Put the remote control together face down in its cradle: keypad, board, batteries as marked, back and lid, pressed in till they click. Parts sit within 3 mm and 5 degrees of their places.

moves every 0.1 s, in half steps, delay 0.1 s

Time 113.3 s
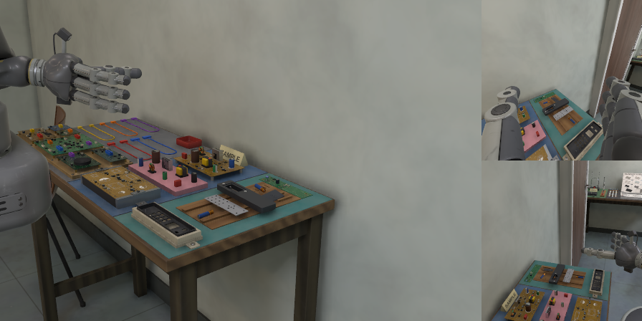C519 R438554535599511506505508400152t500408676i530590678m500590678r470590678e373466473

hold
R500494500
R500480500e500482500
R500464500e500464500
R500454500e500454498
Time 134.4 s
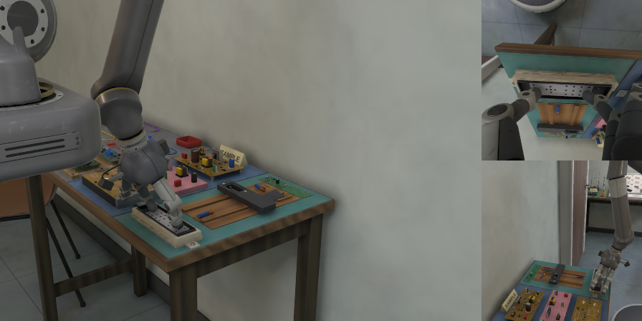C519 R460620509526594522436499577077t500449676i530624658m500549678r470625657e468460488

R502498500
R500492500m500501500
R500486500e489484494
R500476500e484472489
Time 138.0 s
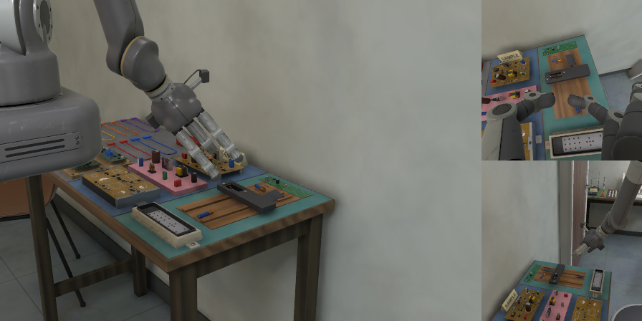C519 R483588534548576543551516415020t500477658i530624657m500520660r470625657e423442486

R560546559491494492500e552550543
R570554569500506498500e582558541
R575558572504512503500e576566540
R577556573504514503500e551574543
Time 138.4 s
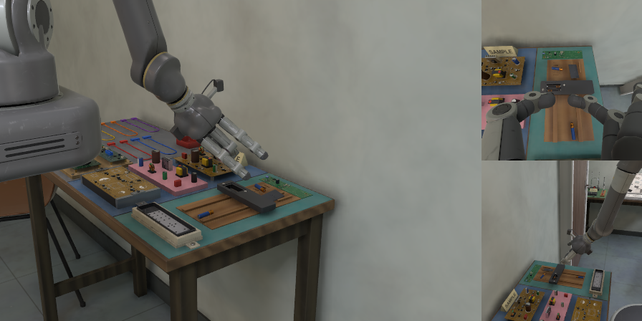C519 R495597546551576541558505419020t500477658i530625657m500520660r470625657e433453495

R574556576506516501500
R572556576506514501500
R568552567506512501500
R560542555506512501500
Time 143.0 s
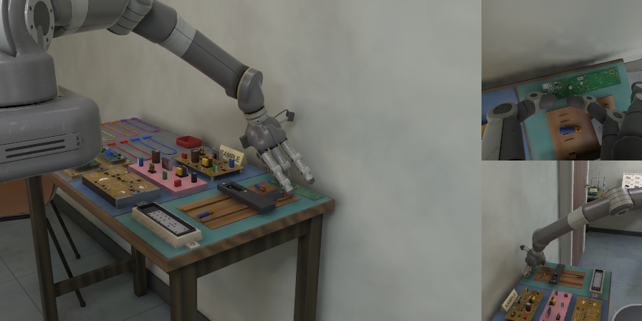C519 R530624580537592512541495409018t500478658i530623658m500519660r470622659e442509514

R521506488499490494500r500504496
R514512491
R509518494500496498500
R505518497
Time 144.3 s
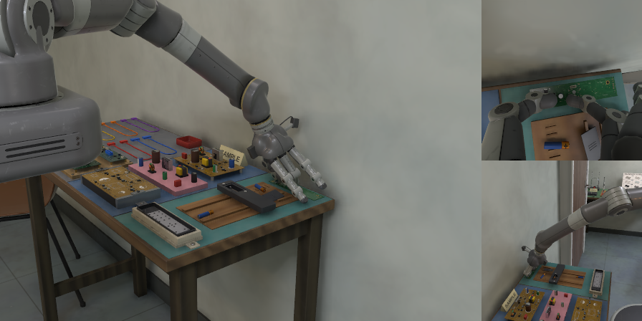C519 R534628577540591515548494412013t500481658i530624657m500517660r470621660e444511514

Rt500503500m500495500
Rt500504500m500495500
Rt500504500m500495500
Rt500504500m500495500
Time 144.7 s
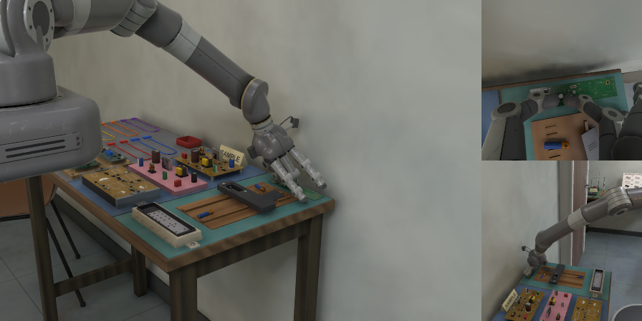C519 R534628577540591515548494412004t500484658i530624657m500511660r470621660e444511514

Rt500500499i500500501m500497498r500503497
Rt500502497i500498502m500495496r500501499
Rt500504496i500493506m500492494r500497503
Ri500490508m500493496r500494505
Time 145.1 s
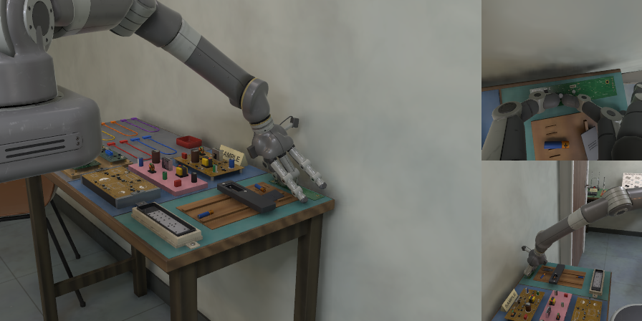C519 R534628577540591515548494412003t500484658i530625656m500510660r470620661e444511514

Rt500505497i500491507m500492496r500492506
Ri500495503r500492506
Ri500498501r500493505
hold
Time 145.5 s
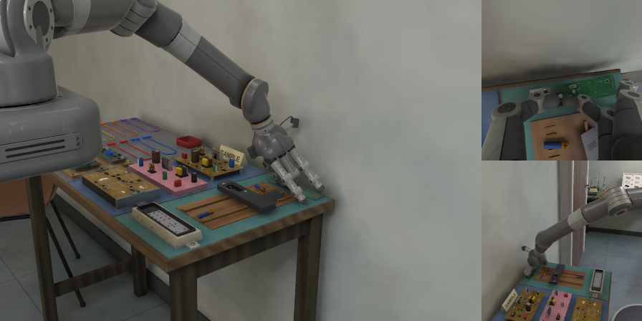C519 R535628577540591515548493412002t500484658i530608670m500510660r470615665e444511514

hold
R500498500i500504497r500494504
R500494500
R500482500
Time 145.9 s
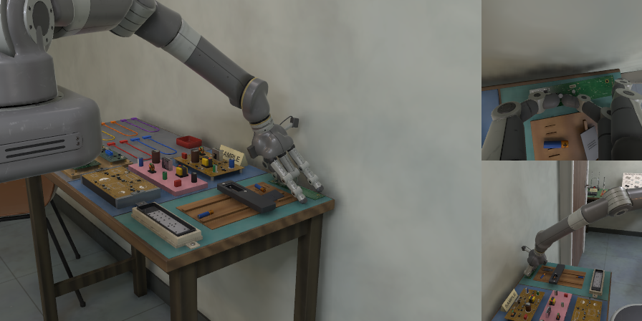C519 R534628577540591514548493412002t500484658i530603673m500510660r470613667e443511514

R498470500502502500500r500494504
R490458490503508505500
R478452475504514511500
R461454460505524517500
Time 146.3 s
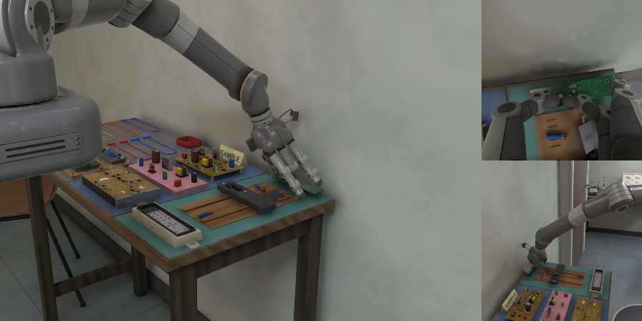C519 R533622576539591515545495411002t500484658i530602674m500510660r470606671e442505514

R442462441503536525500
R431468429502544531500
R426472420502548533500
R423474417500552533500
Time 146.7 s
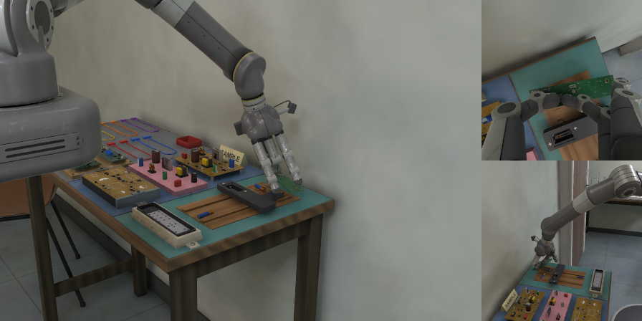C519 R524614566528595511526503404002t500484658i530602674m500510660r470605672e438488512

R421476419496554532500
R426480424494560531500
R437486430492566527500
R445494438489572522500
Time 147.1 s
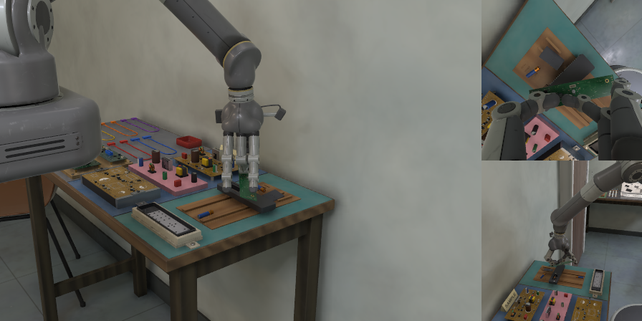C519 R504608546506600503479504402002t500484658i530602674m500510660r470605672e435474508

R449500447488578520500
R454504454487582516500
R458506455485584513500
R458508455483584513500
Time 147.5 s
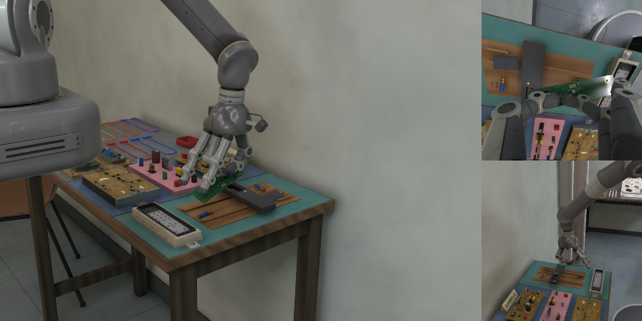C519 R492607534491600497428492431002t500484658i530602674m500510660r470605672e433470506

R460508455481582513500
R460508455478582510500
R458508457476582509500
R458508457474580509500
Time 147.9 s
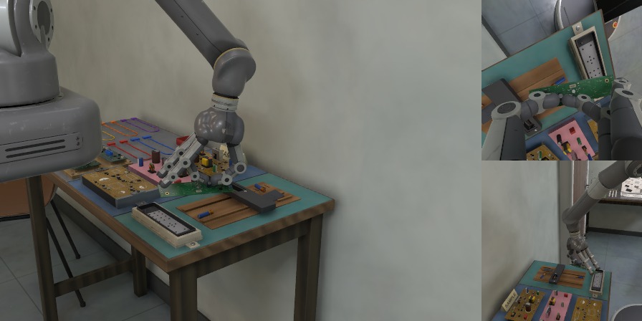C519 R483609524480598493403479490002t500484658i530602674m500510660r470605672e432470506

R460508457472580507500
R460506457470580506500
R458506457468578506500
R465510460469568504500
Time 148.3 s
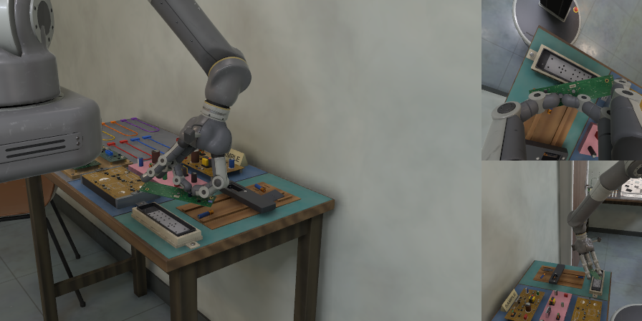C519 R473610514469594489418479553002t500484658i530602674m500510660r470605672e432470506

R472514468473556503500
R480520478481540502500
R488524487489522504500
R495524495493510503500
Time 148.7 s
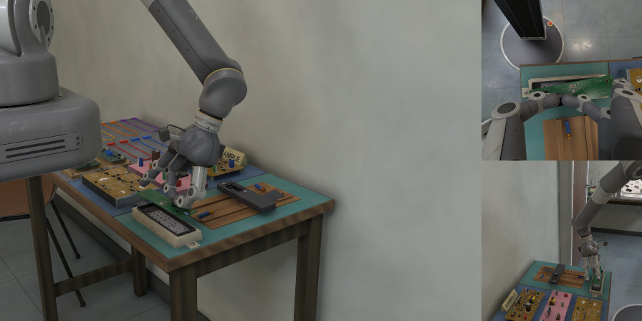C519 R466614507461591486449492586002t500484658i530602674m500510660r470605672e433473507

R498522500
R500518500
R500512498
R500506500
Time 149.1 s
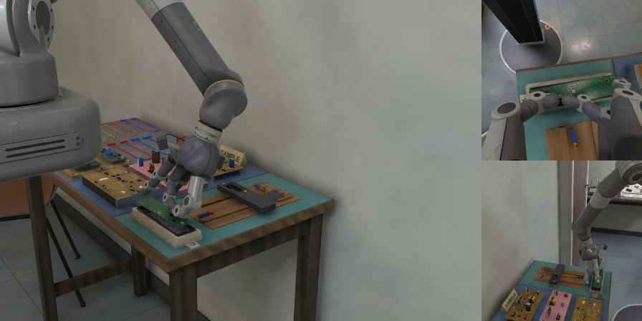C519 R465619507459590485453494588002t500484658i530602674m500510660r470605672e435477509

hold
hold
hold
hold
hold
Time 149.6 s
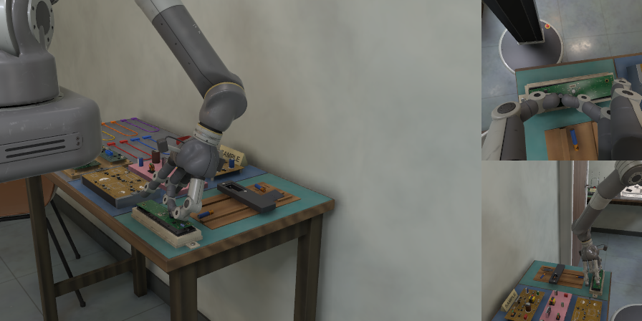C519 R465619507460590485453494588002t500484658i530602674m500510660r470605672e435478509

hold
R502504498500502498500
R502510498502506498500
R502514498
R502514498500504500500
R500512498
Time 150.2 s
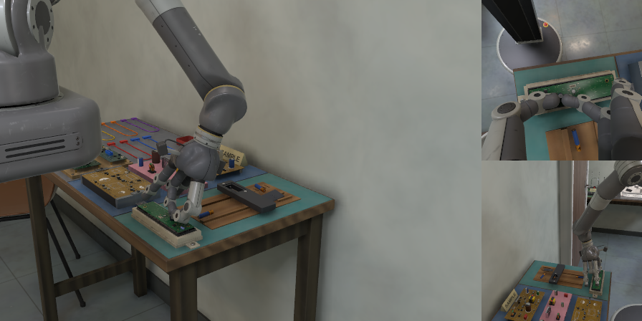C519 R466621506460591487455493589002t500484658i530602674m500510660r470605672e436479509

R500508498
hold
R500500500t500504498i500505497m500494497
R500500500t500501499i500502499m500498499
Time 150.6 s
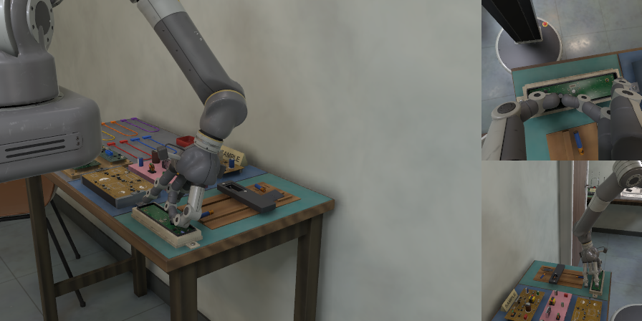C519 R466623506460591487456494590002t500484658i530602674m500510660r470605672e437480510

Rt500499500i500500501m500501500
Rt500498500i500499501m500502500
Rt500496500m500504500
Rt500496500i500510494m500507500r500508495
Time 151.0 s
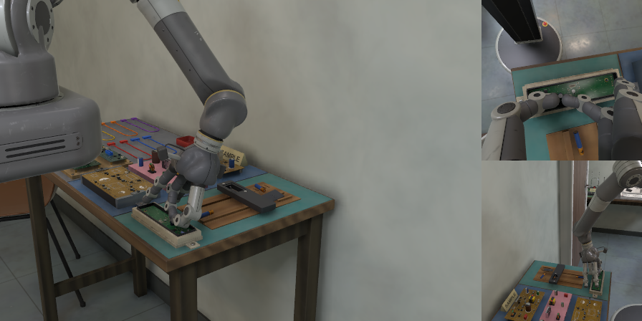C519 R466623506460591487456494590004t500484658i530602674m500511660r470605672e437480510

Ri500516489r500511493
Rt500499500r500510493
Rr500507494
Ri500506495r500505496
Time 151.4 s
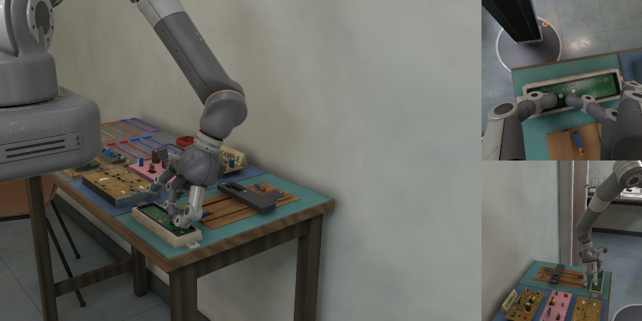C519 R466623506460591487456494590014t500480658i530615665m500517660r470614666e437480510

Ri500506495r500505496
R500496500r500506495
R500490500i500505496r500505496
R500480500r500505496
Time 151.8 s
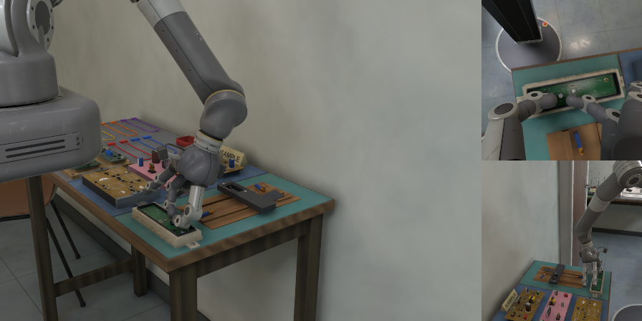C519 R466623506460591487456494590014t500480658i530622660m500517660r470619662e437480510

R500474498r500505496
R500476498i500502498
R500482500r500502498
R500490500i500503497
